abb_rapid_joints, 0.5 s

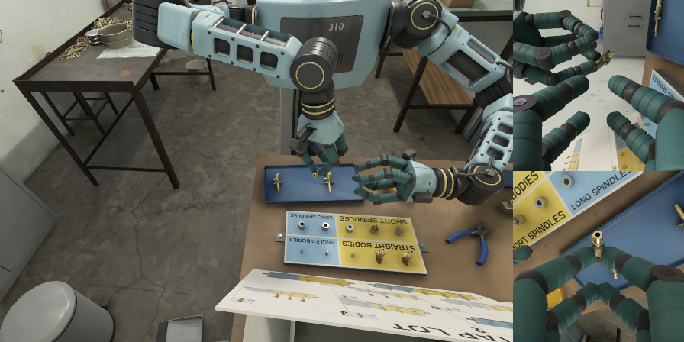R joints 116 23 -106 104 -68 70 17, 421 8 131, 4 17 -98, -52 -84 -17, 1, tips 18 -9 131, 19 9 131, -19 5 131, -19 -7 130. L joints 40 58 -56 98 -21 57 82, 452 89 117, -1 -100 0, 0 0 -100, 15, tips 19 16 131, 19 -16 131, -19 -16 131, -19 16 131. Torso joints 634. Base. Camera 845 -66 567, -67 -11 -74, -10 99 -6
T_ROB_R: MoveAbsJ [115.9,22.6,-105.6,103.6,-67.6,69.9,17.3], vmax, fine, tool0;
T_ROB_R: g_MoveTo 1.5;
T_ROB_R: Set_thumb [18.5,-8.9,130.6];
T_ROB_R: Set_index [18.6,8.8,131.1];
T_ROB_R: Set_middle [-18.6,5.3,130.6];
T_ROB_R: Set_ring [-18.6,-6.5,130.5];
T_ROB_L: MoveAbsJ [39.8,58.0,-55.7,98.4,-21.4,56.5,81.9], vmax, fine, tool0;
T_ROB_L: g_MoveTo 15.1;
T_ROB_L: Set_thumb [18.9,15.7,130.9];
T_ROB_L: Set_index [18.6,-15.6,131.1];
T_ROB_L: Set_middle [-18.6,-15.6,130.8];
T_ROB_L: Set_ring [-18.6,15.6,131.2];
Set_torso [634.3];
Set_base [0.0,0.0,0.0];

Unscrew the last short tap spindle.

T_ROB_R: MoveAbsJ [108.4,37.4,-105.5,109.1,-60.0,46.0,57.9], vmax, fine, tool0;
T_ROB_R: g_MoveTo 0.1;
T_ROB_R: Set_thumb [18.5,-2.8,128.0];
T_ROB_R: Set_index [18.6,-1.4,127.1];
T_ROB_R: Set_middle [-18.6,-2.8,126.7];
T_ROB_R: Set_ring [-18.6,1.6,126.6];
T_ROB_L: MoveAbsJ [39.9,57.1,-56.1,98.3,-21.9,55.8,81.9], vmax, fine, tool0;
T_ROB_L: Set_thumb [19.0,16.1,131.0];
T_ROB_L: Set_index [18.6,-16.2,131.1];
